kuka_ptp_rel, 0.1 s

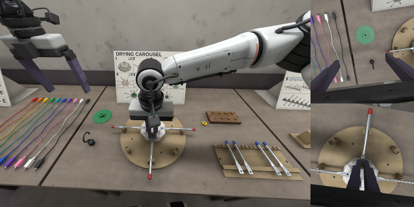R joints 111 15 -106 107 -72 75 93, 371 -12 853, 0 0 -100, 12 99 0, 9. L joints 123 46 -105 83 -69 102 -150, 492 289 1008, 0 0 -100, -11 -99 0, 128. Torso joints 253. Base. Camera 152 -6 1228, 73 -6 -68, -8 -100 0

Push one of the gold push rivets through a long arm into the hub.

R: PTP_REL {A1 -0.09, A2 0.00, A3 -0.07, A4 -0.06, A5 -0.08, A6 -0.06, A7 -0.05}
R: GRIP(0.4)
